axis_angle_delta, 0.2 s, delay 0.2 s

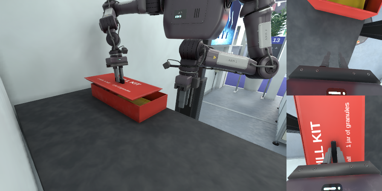R 324 -266 141, 3 19 -98, 99 -11 1, 16. L 332 109 116, 0 0 -100, -100 1 0, 25. Base. Camera 835 280 354, -74 -55 -38, -61 80 3

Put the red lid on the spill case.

right position: -3.1 1.7 -0.9; rotation: 0.76 0.43 -0.48 0.6; gripper: 0.0
left position: 0.0 0.0 0.0; rotation: -0.73 0.68 -0.05 0.1
base: 0.0 0.0 0.0
